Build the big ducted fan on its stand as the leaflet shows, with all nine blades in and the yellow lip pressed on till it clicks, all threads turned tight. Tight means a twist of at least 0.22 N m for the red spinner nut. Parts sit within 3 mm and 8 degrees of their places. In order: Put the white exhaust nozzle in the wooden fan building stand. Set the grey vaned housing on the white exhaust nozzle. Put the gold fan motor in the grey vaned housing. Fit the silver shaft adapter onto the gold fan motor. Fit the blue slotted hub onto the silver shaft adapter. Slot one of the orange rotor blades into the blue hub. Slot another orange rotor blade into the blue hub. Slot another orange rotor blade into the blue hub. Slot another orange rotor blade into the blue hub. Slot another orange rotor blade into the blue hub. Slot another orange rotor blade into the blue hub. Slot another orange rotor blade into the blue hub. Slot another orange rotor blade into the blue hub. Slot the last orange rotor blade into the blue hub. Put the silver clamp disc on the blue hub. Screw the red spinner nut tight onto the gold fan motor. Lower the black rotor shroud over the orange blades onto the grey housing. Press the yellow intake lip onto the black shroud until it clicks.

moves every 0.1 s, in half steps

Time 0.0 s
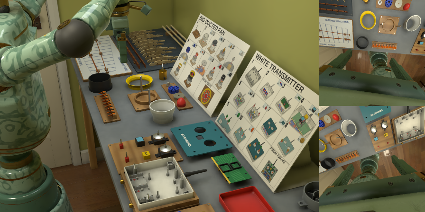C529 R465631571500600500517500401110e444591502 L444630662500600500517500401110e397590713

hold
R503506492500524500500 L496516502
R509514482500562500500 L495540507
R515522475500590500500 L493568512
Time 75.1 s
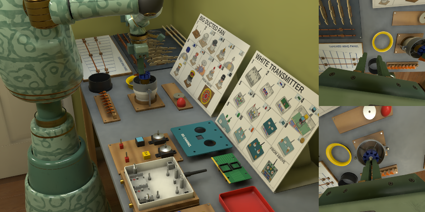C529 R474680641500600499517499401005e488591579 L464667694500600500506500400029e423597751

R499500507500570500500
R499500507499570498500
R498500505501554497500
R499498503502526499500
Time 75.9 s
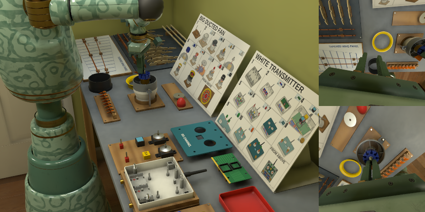C529 R474680643499600499467499406005e488595578 L465667694500600500506500400029e423597751

R500500500500500500505
hold
hold
R497496499
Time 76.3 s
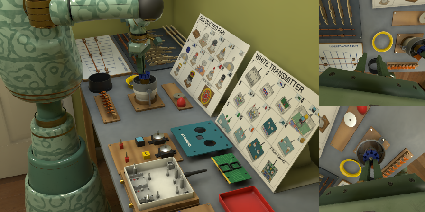C529 R474680643499600499467499406010e488595578 L465667694500600500506500400029e423597751

R497480499
R496460497
R490460489500494500500
R480474477500486500500
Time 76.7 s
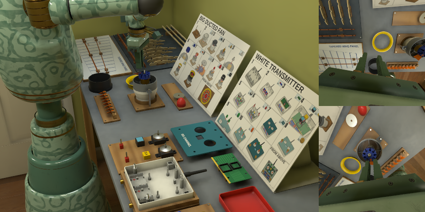C529 R473673641500600499470499405010e488590577 L465667694500600500506499400029e423597751

R464496462498476501500
R453514449498468501500
R448536443500464500500
R444554440500462500500
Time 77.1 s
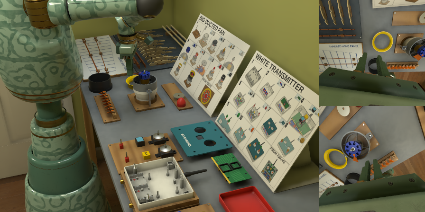C529 R463678630500600499493499400010e488590571 L464667694500600499506499400029e423597751

R445568442499464503500
R448574443499466503500
R449578445500466500500
R452574448500468500500
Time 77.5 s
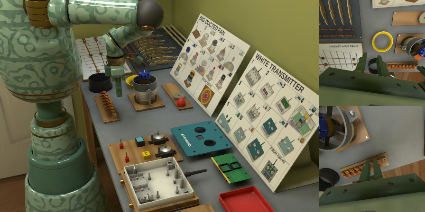C529 R452695618500600499519499402010e487599569 L465667694500600500506499400029e423597751

R462558458500474500500
R473538473500482500500
R487520486
hold
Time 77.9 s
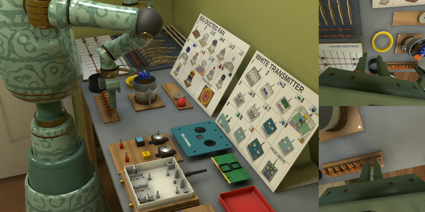C529 R448702613499600499529499404010e487605569 L465667694500600500506500400029e423597751

R499500498500500500500
hold
hold
R500508500
R500516500
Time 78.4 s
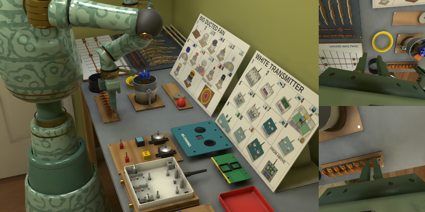C529 R448703613499600499530499404010e487606569 L464667694500600500506500400029e423597751

R498516501
R498512501
hold
R499502498
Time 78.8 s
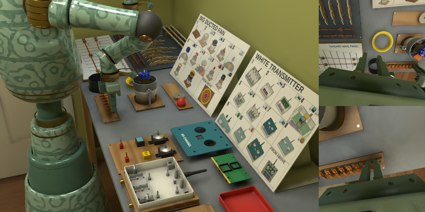C529 R447705613499600499530499404010e486608569 L465667694500600500506500400029e423597751

hold
hold
R500498500500500500496
hold
R499498498
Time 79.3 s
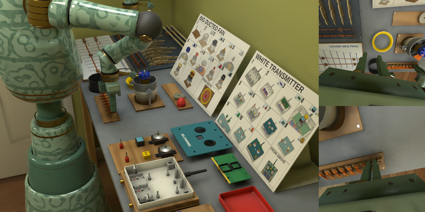C529 R447705613499600499530499404006e486608569 L465667694500600500506500400029e423597751

R499488498
R500474500500500500497
R502466504
R506460508
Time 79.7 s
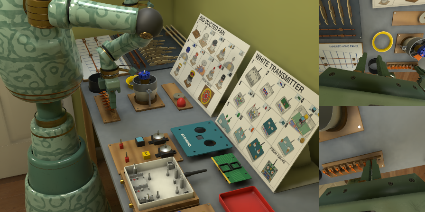C529 R448701613499600499530499404005e487604569 L465667694500600500506500400029e423597751

R516450519500500500507
R527442529500498500500
R536432538
R544424545500496500500
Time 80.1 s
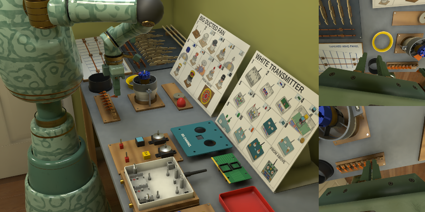C529 R453689619500600499530499405005e488594569 L465667694500600500506500400029e423597751

R549424552
R553430554500496500500
R553450554500496500500
R552472552500496500500
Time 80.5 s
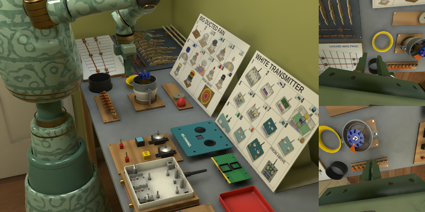C529 R464675630500600499533499406002e487582573 L464667694500600500506500400029e423597751

R551492551500496500500
R542502540500496500500
R520504519
hold
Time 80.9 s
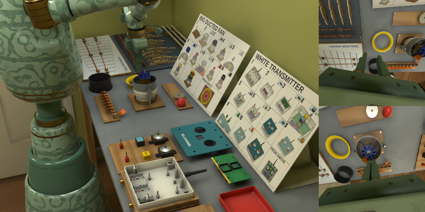C529 R472674639499600498536499407002e487582578 L465667694500600500506500400029e423597751

hold
R499500498500500500500
R500500500
hold
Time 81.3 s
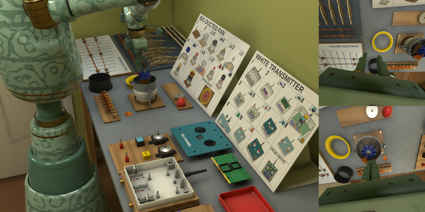C529 R472674638499600499536499407002e487582578 L465667694500600500506500400029e423597751

hold
R498498496500502500540
R493492481500512500540
R490488465500524500538
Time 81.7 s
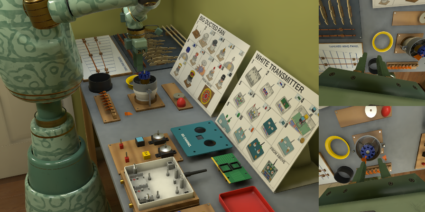C529 R472673637499600498532499405042e487582576 L465667694500600499506499400029e423597751

R487492451500530500500
R485504445500534500500
R483518442499538498500
R483534442499538498500
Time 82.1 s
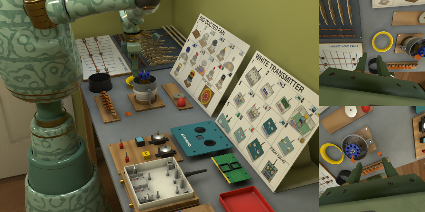C529 R469674626499600499508499400058e487583566 L465667694500600499506499400029e423597751

R485562447500534500500
R487586455500526500500
R491592467500518500500
R493584477500514500500
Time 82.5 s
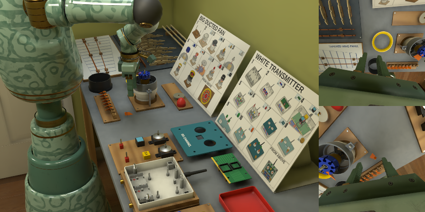C529 R466691616499600499487499401058e487595560 L465667694500600500506500400029e423597751

R496564487
R497544495499502498500
R498522501
R498506501
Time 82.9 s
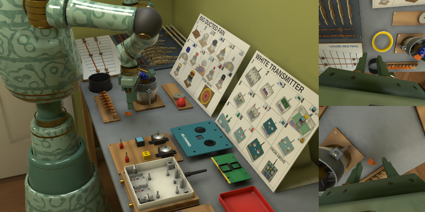C529 R466701615499600499484499401058e486602561 L465667694500600500506500400029e423597751

hold
hold
hold
R502478499500498500500
R505462496500496500500
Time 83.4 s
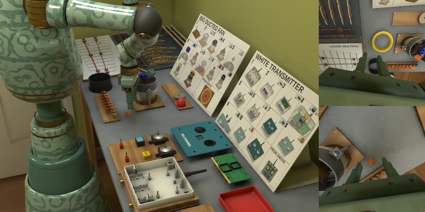C529 R466699615499600499485499401058e486601560 L465667694500600500506500400029e423597751

R513466485501488502500
R523480473501478502500e493480468
R530498465500470500500e490496456
R534516459500466500500e486512453
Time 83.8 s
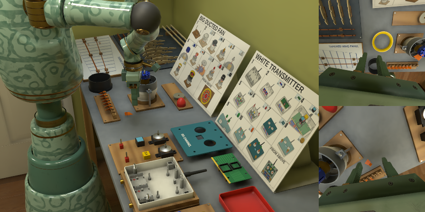C529 R471695610499600499499499400058e485597553 L464667694500600500506500400029e423597751

R542534449500456500500e481526447
R549544441500450500500e475536443
R540544449500458500500e477538458
R525536468500474500500
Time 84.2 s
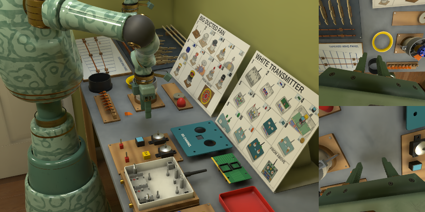C529 R480703599499600499531500405058e481603543 L465667694500600500506500400029e422597751

R511520486
R504506498
hold
hold
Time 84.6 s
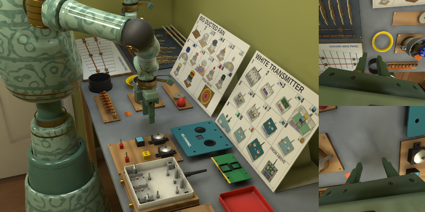C529 R482706598499600499535500406058e480604542 L464667694500600500506500400029e423597751

hold
R484490512490490498477
R465478524481480494500
R449468536472472489500
